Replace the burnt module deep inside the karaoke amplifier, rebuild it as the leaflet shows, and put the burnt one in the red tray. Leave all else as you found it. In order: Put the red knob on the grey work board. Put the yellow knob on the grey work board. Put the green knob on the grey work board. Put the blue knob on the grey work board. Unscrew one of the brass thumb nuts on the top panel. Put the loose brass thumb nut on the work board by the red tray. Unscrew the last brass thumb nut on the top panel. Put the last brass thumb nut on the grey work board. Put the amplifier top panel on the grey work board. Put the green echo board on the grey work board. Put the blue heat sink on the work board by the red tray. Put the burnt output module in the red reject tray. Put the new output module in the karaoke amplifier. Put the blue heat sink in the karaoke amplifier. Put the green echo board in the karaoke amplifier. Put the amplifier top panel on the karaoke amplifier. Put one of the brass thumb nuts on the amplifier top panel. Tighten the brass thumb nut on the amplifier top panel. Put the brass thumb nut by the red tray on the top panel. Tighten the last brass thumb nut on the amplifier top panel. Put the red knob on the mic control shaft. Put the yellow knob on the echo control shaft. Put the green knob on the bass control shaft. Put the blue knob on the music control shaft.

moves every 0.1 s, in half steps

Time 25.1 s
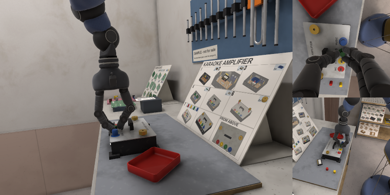C509 R475541387500600500402500480005t500485677i515512679m485512679e488407289

Rt500513495i500490495m500490495
Rt500513495i500489496m500489495
R499494502
R497492501
R497490501
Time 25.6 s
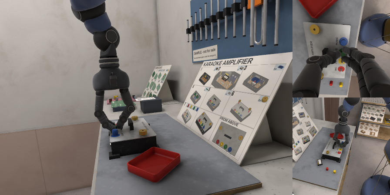C509 R475541387500600500402500480001t500487676i515511678m485511678e488407289

R497488501t500512495
R497490501
hold
hold
